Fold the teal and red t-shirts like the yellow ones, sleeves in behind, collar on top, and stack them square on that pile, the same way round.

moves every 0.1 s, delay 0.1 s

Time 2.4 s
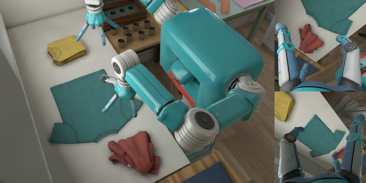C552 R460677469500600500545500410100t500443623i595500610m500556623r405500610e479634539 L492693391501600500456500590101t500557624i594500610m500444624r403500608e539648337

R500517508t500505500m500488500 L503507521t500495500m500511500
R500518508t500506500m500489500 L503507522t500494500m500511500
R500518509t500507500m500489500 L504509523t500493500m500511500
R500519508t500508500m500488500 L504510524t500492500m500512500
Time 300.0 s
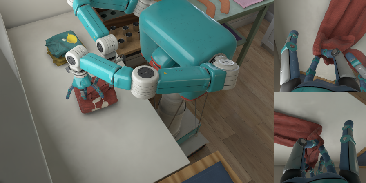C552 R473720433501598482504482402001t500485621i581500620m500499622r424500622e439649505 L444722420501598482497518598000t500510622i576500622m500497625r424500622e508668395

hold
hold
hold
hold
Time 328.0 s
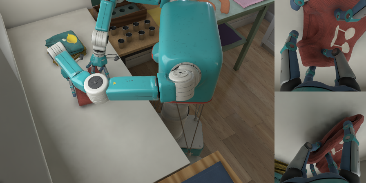C552 R452740468486598483437478426003t500496623i578500621m500512623r419500620e478668545 L427741457521598501598479501003t500512622i575500622m500495625r415500617e464686402

hold
hold
hold
hold
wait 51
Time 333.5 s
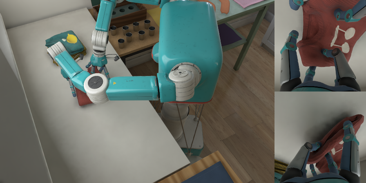C552 R452740468486598483437478426003t500496623i578500621m500512623r418500619e478668545 L427741457521598501598479501003t500512622i575500622m500495625r415500617e464686402

hold
hold
hold
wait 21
R502494498 L502493498
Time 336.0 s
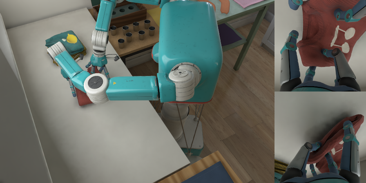C552 R452740468486598483437478426003t500496623i578500621m500512623r417500619e478668545 L427741457521598501598479501003t500512622i575500622m500495625r415500617e464686402

R503488496 L502488496
R504485495 L502485495500500499500
R503485495 L502484496
R503484496499500500500 L502483497
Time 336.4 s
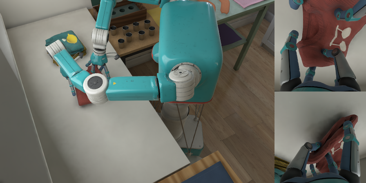C552 R453735466486598483437478426003t500496623i578500621m500512623r417500619e478665544 L427736455522597501597478500003t500512622i575500622m500495625r415500617e464684400

R503483496 L503483496
R503483497 L503482496
R502482497500500501500 L503481496
R502481498 L502480496500500499500
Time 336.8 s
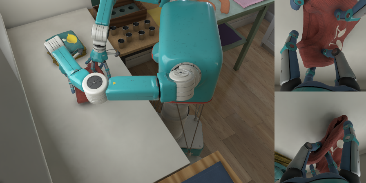C552 R454728465485597483437477426003t500496623i578500621m500512623r417500619e479662544 L428728453522597500597478500003t500512622i575500622m500495625r415500617e463680398

R502480498 L502479497
R502479499499500500500e503487502 L502479498
R502479500 L502478499500500499500e500484501
R501477501499498501500 L501477500500498499500e501482501
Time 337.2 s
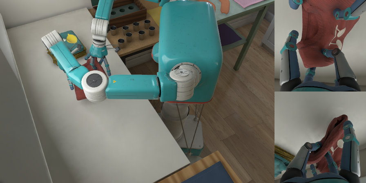C552 R455720464485597482437476426003t500496623i578500621m500512623r417500619e480656545 L428719452524597501597476501003t500512622i575500622m500495625r415500617e463674398

R500475502500495501500 L501475500501495499500e501484499
R500474504500494501500 L501474501502494499500e501485499
R499472506499493501500 L501472501502493499500m500534468e501480499
R499472508499493500500 L502471502501493499500
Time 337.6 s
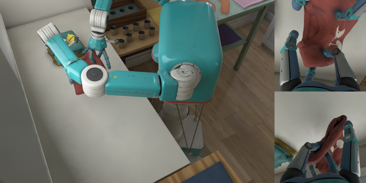C552 R454708466485597480444475421003t500496623i578500621m500512623r417500619e482652548 L428709453525597505596475509003t500512622i575500622m500495625r415500617e464666397

R498474509500494500500 L502473503501494499500
R499483505500496501500 L501483502501496499500
R500493502 L501493501
hold
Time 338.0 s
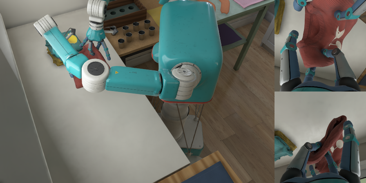C552 R454701469486597479449474418003t500496623i578500621m500512623r417500619e483649550 L429701454526596507595473514003t500512622i575500622m500495624r415500617e465663398

hold
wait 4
R499488505500497500500 L502488501501497500500
R497478511500494501500 L502478503502493499500e503487500
R496477514499493501500 L502477505502492499500e503482503
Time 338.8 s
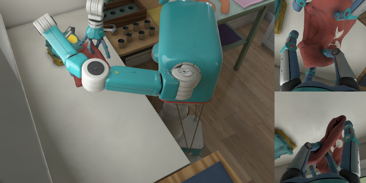C552 R453697471486597478453474416003t500496623i578500621m500512623r417500619e484648552 L429697454526596510594472519003t500512622i575500622m500495624r415500617e465660398

R496482514499492501500 L502481506502492499500
R494487515501490501500 L501486507502490499500
R493489517501489502500 L501490508503489499500
R492490520501488502500 L502490512503488500500
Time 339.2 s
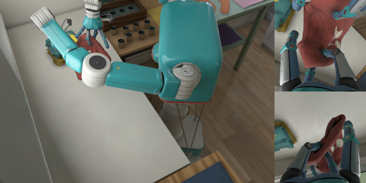C552 R450691478488596476466473410003t500496623i578500621m500512623r417500619e485648557 L429691457526595517590470531003t500512622i575500622m500495624r415500617e466656399

R491491523501487502500 L501490515503487500500
R489492526502487503500 L500491518504487499500
R487493527502488503500 L500493519504486499500
R486493529501488502500e505501515 L500493521503486500500
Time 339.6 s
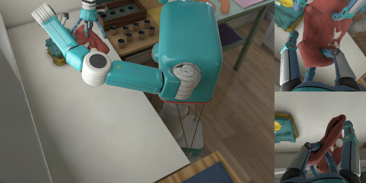C552 R445688489489596476485474404003t500496623i578500621m500512623r417500619e487649564 L429688465522594527582467547003t500512622i575500622m500495624r415500617e466655400

R487493530501487502500 L500493523503487500500
R487494531502487503500 L500494525503487499500
R486495531502487503500 L499495525503487499500
R486495530501487502500 L498495524504487500500
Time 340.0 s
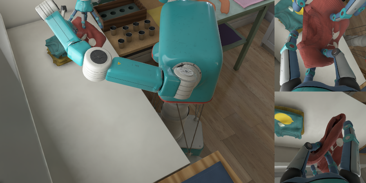C552 R439686503490597476505476403003t500496623i578500621m500512623r417500619e489651570 L428686476517592535570464561003t500511622i575500622m500495624r415500617e467654405

R487496528501487502500 L499495523504487500500
R488497527502488503500 L499496522503487500500
R489497525502488503500 L499497521503487500500
R490497522501488503500 L499498519503487500500
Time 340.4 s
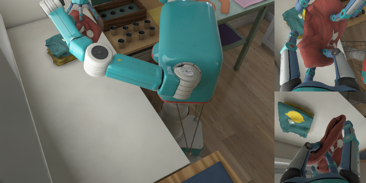C552 R433685515491597476524479405003t500496623i578500621m500512623r417500619e491653574 L428685487509590542557461572003t500511622i575500622m500495624r415500617e467654410

R490498520501489504500 L499499517503488501500
R490499519502489504500 L499499517502489501500
R490499518502489504500 L499498517502489501500
R490499516502489504500 L498498516502489501500
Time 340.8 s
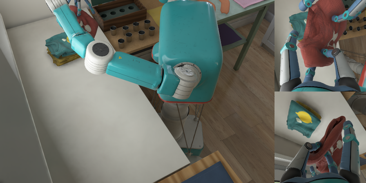C552 R428685523490597476541482411003t500496623i578500621m500512623r417500619e491654576 L427685494501589546544458580003t500511622i575500622m500495624r415500617e468653412

R489499516502490504500 L498499515502489501500
R489499515501490504500e500499500 L499500515502489501500
R489499514501490504500 L499499515502489502500
R489499512501491504500 L499499515503490502500
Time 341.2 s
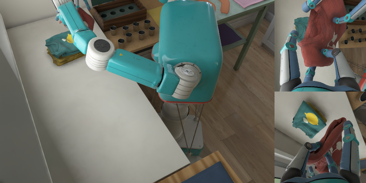C552 R423685530488596477555487418003t500496623i578500621m500512623r417500619e491655576 L425685501491587548530457585003t500511622i575500622m500495624r415500617e469652416

R489500511501491504500 L499499514502491501500
R488500511502491504500 L499500513502491501500
R489500511502492504500 L499500513502491501500
R490500509501492503500 L499500512502491501500
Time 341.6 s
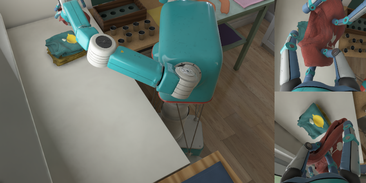C552 R417686535485596477566492425003t500496623i578500621m500512623r417500619e490656574 L425686507483586549519454587003t500511622i575500622m500496624r415500617e470652420

R490500509501492503500 L499500512502491501500
R490500508501493503500 L499500511502492501500
R491500507501493503500 L499500510501493501500
R492501507501493503500 L498500509501493501500
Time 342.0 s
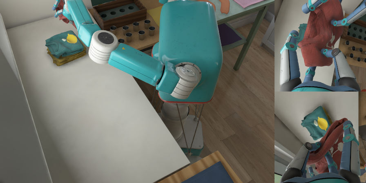C552 R413687539484596477575496434003t500496623i578500621m500512623r417500619e488657572 L424687512476584548509452588003t500511622i575500622m500496624r415500617e471651424

R492501506501493503500 L499501510502493501500
R492500506501494503500 L499500509502493501500
R493500505501495502500 L499500508501494500500
R494500504501495502500 L500501508501494500500
